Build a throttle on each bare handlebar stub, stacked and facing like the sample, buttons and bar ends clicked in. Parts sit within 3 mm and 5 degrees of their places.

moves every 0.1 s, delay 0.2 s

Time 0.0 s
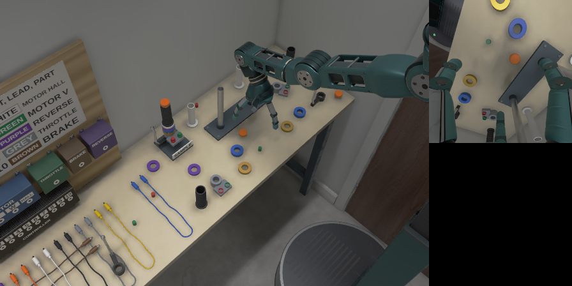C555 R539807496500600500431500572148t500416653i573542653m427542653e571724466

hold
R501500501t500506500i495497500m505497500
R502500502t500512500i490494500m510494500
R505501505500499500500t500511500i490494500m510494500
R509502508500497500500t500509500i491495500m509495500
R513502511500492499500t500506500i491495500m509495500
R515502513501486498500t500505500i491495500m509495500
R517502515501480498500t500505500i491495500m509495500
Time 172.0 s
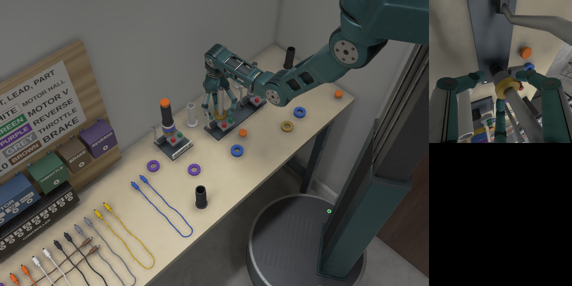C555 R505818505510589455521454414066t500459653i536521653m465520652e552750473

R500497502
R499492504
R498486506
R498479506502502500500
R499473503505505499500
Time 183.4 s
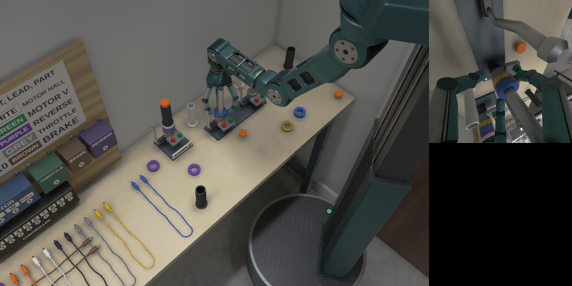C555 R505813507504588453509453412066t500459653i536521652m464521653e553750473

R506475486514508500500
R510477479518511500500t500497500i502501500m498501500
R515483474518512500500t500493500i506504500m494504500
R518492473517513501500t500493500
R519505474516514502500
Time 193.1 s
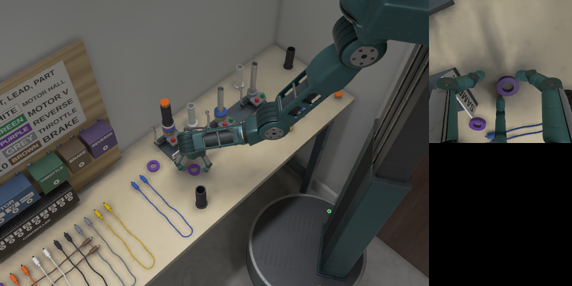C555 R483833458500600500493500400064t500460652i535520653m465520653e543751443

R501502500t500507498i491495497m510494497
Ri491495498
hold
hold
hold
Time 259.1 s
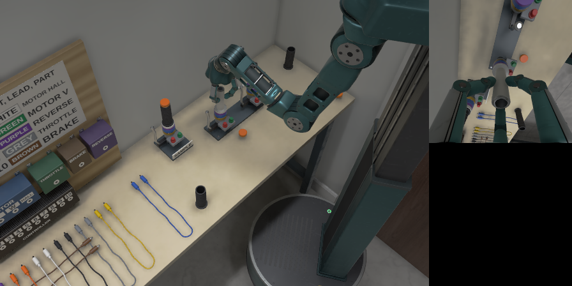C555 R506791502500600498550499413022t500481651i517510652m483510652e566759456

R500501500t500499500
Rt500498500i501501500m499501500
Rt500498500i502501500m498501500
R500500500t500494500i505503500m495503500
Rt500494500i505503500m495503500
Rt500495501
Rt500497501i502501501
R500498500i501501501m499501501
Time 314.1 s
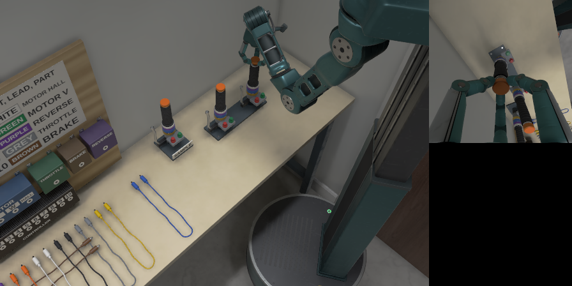C555 R537777531500600500476500403025t500481651i518511651m481511651e565756470

R501508500i470485480m530485480
R501508500i470485481m530485481
R500509500499500499500i470485481m530485481
Ri470485482m530485481
Ri470485482m530485481
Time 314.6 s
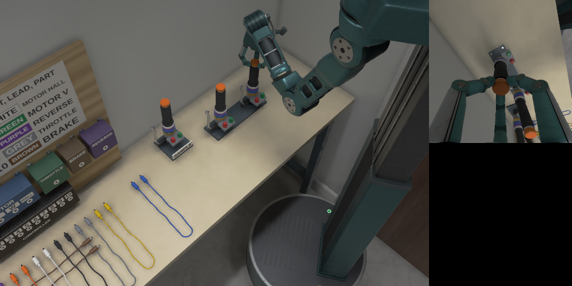C555 R537780531500600501476501403025t500481651i518511651m481511651e566756469

R501507501i470485481m530485481
R501505500
R501502500
R501499500
R501497500
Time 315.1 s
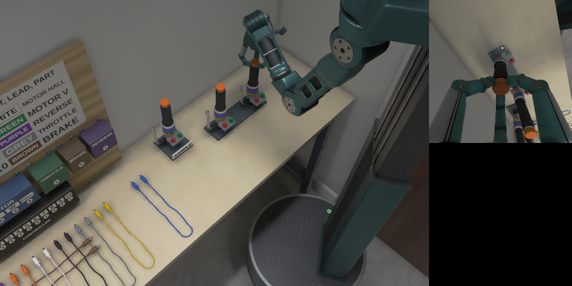C555 R537780531500600500476500403025t500481651i518511651m481511651e566756469

R501496500
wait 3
R501497500
R501498500t500518492i477487487m523487487
Rt500506498i492495497m508495497
R501499500t500499500i501500500m499500500
hold
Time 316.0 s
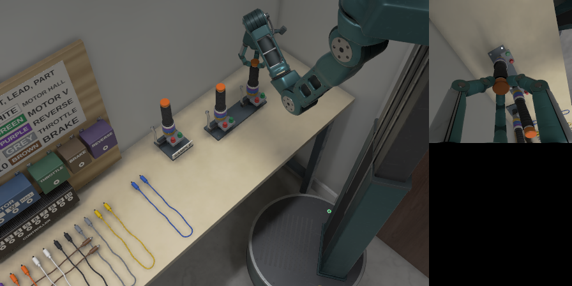C555 R537780531501600499476500403025t500480651i518511651m481511651e566756469

Rt500498499i501501499m499501499
Rt500498499i501501499m499501499
Rt500494500i504503500m496502500
Rt500494501i505503501m495503500
Rt500495501m496502501
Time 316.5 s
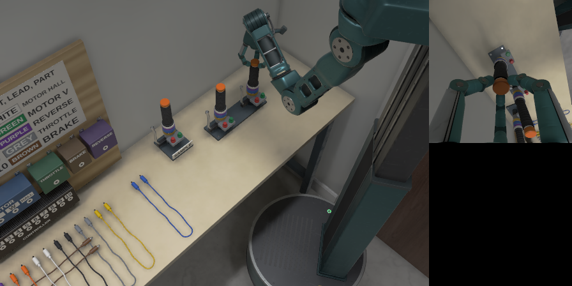C555 R537779532501600500476500403031t500478651i521512651m478513652e566756469

Rt500497501
R500499500t500498501
R500497500
R500492500t500499500
R500487499501500500500t500497500i503502500m498501500
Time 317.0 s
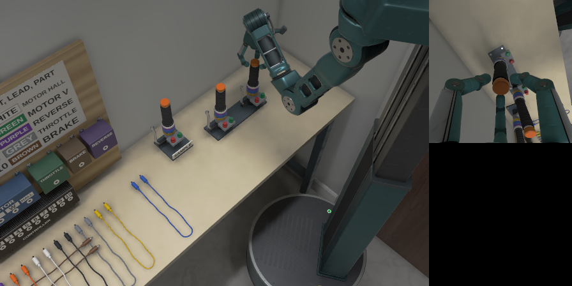C555 R537779531501600500476500403043t500471652i525515652m474515652e566756469

R501482497504500502500t500492500i508505500m493504500
R503479493507500504500t500487500i512507500m489507500
R507478489509500505500t500485500i514508500m487508500
R508480486510500506500
R507484488508500505500
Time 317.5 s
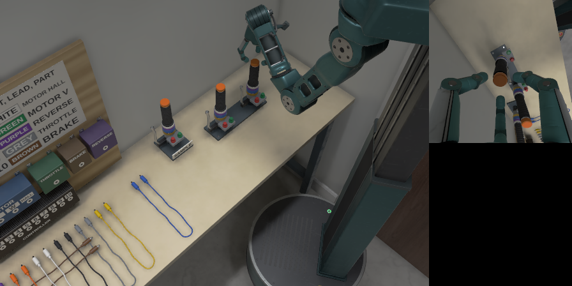C555 R537772530498600505476505403058t500463653i532518652m468519653e566756469

R505487491505500503500
R503492495502500501500
R501497498
R500500499500500500500
hold
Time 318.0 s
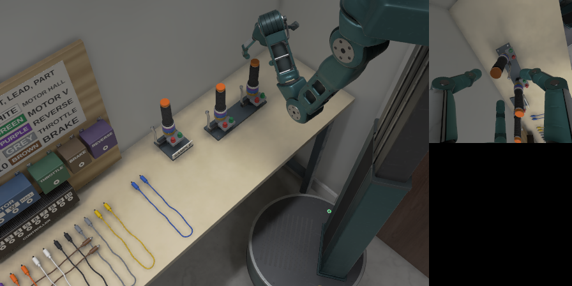C555 R540763525490598518475515404079t500452653i542524652m459524653e569758463

hold
hold
hold
hold
hold
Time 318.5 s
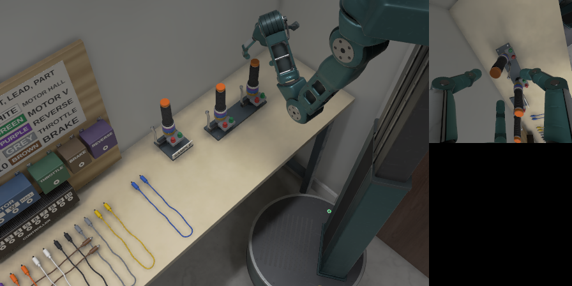C555 R540763525490598518475515404079t500452653i542524652m459524653e569759463

hold
hold
hold
hold
hold
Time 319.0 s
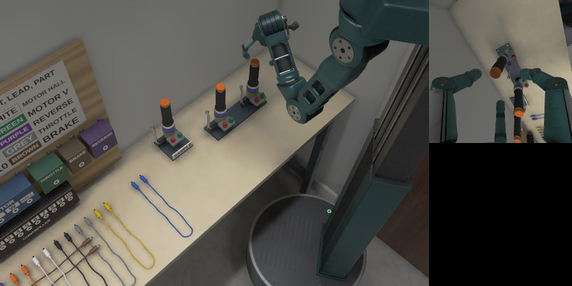C555 R540763525490598518475515404079t500452653i542524652m459524653e569759463

hold
hold
hold
hold
hold
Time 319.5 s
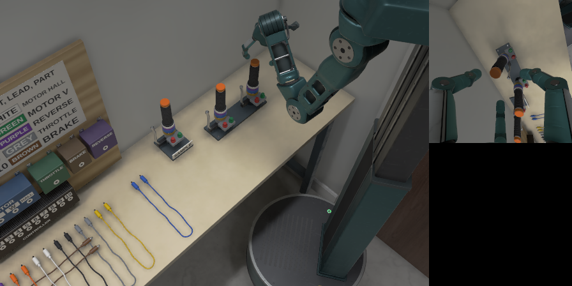C555 R540763525490598518475515404079t500452653i542524652m459524653e569759463

done
